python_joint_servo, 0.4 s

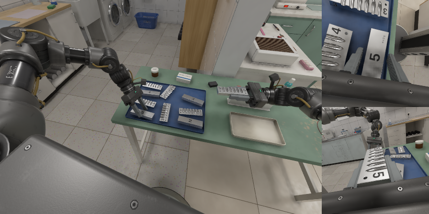R joints 74 28 -85 54 -34 76 -135, 615 -101 162, -26 97 0, 97 26 0, 40. L joints 95 52 -118 101 -47 30 -120, 461 270 32, -20 -56 -81, -96 -5 27, 52. Torso joints 675. Camera 121 29 565, 58 24 -78, 38 -93 0
right.servo_j([1.288, 0.485, -1.488, 0.949, -0.589, 1.324, -2.364])
right.gripper.move(0.040)
left.servo_j([1.663, 0.913, -2.060, 1.767, -0.823, 0.526, -2.086])
left.gripper.move(0.052)
torso.move(0.675)

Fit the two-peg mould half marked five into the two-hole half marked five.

right.servo_j([1.287, 0.486, -1.487, 0.950, -0.589, 1.324, -2.364])
right.gripper.move(0.030)
left.servo_j([1.658, 0.913, -2.061, 1.764, -0.820, 0.524, -2.089])
left.gripper.move(0.012)
